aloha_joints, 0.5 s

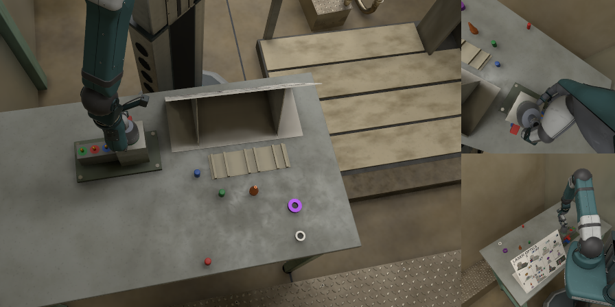R joints 74 53 99 29 -22, 184 -440 203, -37 48 -80, 49 -63 -60, 37, tips 15 11 124, 15 82 125, 7 43 74. Torso joints 921. Base. Camera 647 -678 1296, -18 32 -93, 75 65 8
[1.299, 0.917, 1.727, 0.498, -0.381, 0.38, 0.015, 0.011, 0.124, 0.015, 0.082, 0.125, 0.007, 0.043, 0.074, 0.921, 0.000, 0.000, 0.000]

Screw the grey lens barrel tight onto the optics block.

[1.213, 0.874, 1.832, 0.433, -1.398, 0.39, 0.015, 0.011, 0.124, 0.016, 0.082, 0.125, 0.007, 0.043, 0.073, 0.921, 0.000, 0.000, 0.000]
